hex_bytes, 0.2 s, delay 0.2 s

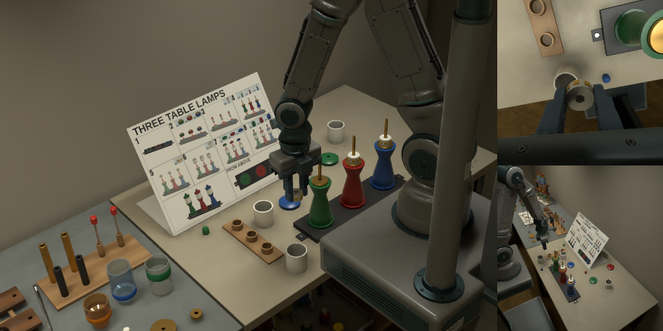R 40 934 1210, -1 100 0, 85 1 52, 28. Base. Camera 1899, -4 57 82, 100 7 0

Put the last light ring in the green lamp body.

90D98F6A28017FA83FD05800800800
